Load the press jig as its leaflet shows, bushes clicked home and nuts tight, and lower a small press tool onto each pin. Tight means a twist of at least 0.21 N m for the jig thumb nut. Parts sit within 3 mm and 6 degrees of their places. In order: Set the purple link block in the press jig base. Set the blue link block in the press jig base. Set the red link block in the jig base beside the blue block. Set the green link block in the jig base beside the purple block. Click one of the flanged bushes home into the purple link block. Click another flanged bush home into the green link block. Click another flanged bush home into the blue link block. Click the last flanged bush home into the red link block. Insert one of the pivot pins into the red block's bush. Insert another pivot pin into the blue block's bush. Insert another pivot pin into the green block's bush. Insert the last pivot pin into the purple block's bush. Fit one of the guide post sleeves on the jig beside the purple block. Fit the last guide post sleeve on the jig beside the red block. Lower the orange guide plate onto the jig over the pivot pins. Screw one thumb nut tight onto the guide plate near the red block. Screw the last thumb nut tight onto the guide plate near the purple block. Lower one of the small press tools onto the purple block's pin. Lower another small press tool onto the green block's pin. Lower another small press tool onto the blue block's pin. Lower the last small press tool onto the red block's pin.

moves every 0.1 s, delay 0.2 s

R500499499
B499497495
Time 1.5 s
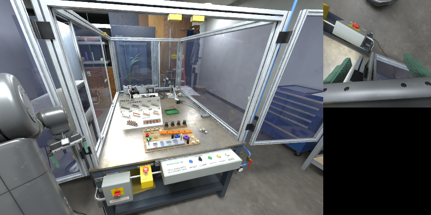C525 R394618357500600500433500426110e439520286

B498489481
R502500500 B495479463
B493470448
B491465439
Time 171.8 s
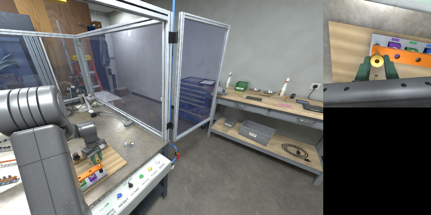C525 R408649378499600500455500411027e430530311

R500508499
R500508499501500500500
R500506499
hold
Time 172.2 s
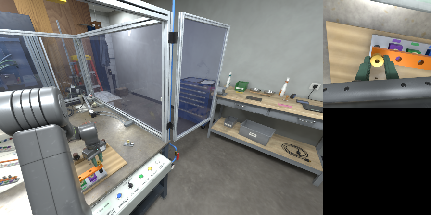C525 R408653378500600500455500411027e429532313

hold
R500501499500521500500
R500501499500543500500
R500501499500552500500
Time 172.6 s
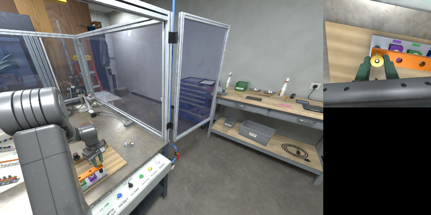C525 R408653378500600501445500416027e429532313

R500501499500553500500
R500501499500553500500
R500501499500553501500
R500501499500553501500
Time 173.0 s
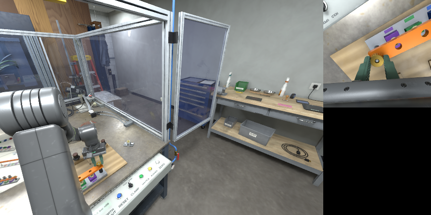C525 R408653378500600501403500478027e429532313

R500501499500553500500
R500501499500553500500
R499501499500554501500
R499501499500554501500
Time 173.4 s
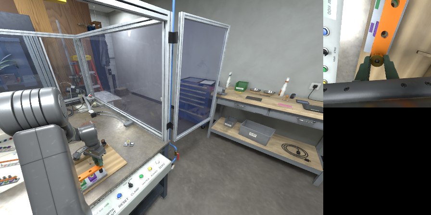C525 R408653378500600501415500552027e429532313

R499501499500553501500
R499501499500553500500
R499501499500553500500
R499501499501553501500
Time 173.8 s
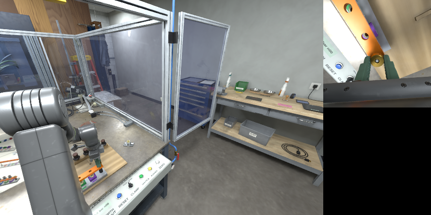C525 R408653378501600500476500597027e429532314

R499501499501553501500
R499501499500553500500
R499501499500550500515
R499501499500533500508
